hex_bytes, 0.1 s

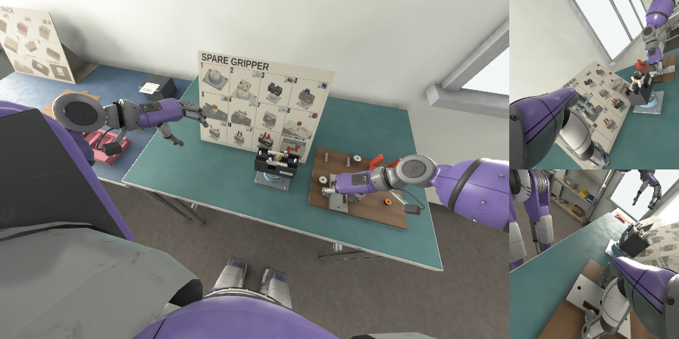R 277 545 193, 4 100 -1, -97 4 23, 31, tips 16 15 109, 16 79 109, 6 44 68, -10 40 59. L -179 375 327, 29 94 19, -77 35 -53, 74, tips 15 -2 125, 21 -91 126, 4 -92 125, -13 -92 122. Base. Head 15 61. Camera 1402, 0 87 48, 100 0 0

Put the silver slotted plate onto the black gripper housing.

80E7F7800800800800D3C7FF7C081A7F283381A80080081D8008008138008008008008008003AB800800800800800800800800800800800800800800800800800
